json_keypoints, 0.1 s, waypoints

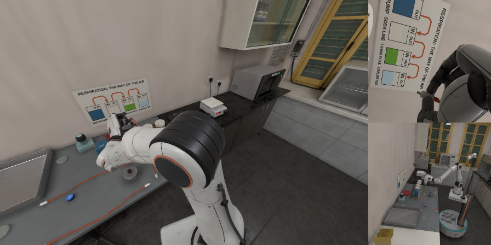R 670 241 280, 74 -63 -22, 67 67 34, 0, tips 27 52 154, 26 78 156, 9 64 89, -14 61 79, -31 60 72. Base. Camera 23 131 719, 75 -25 -62, -31 -95 0
{"arm": {"points": [580.9, 316.8, 307.1, 663.5, 234.6, 276.9, 676.8, 248.0, 283.6], "thumb": [26.5, 51.5, 154.1], "index": [26.0, 78.3, 156.4], "middle": [9.2, 64.0, 88.7], "ring": [-14.1, 60.5, 79.2], "little": [-31.3, 59.6, 71.7]}, "base": [0.0, 0.0, 0.000]}

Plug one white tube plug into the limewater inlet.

{"arm": {"points": [595.6, 332.4, 297.7, 678.3, 250.8, 265.8, 691.8, 265.1, 270.9], "thumb": [29.0, 71.4, 143.3], "index": [29.8, 60.7, 145.6], "middle": [9.2, 63.4, 89.0], "ring": [-14.5, 59.7, 79.5], "little": [-30.8, 59.6, 71.7]}, "base": [0.5, -0.2, 0.001]}
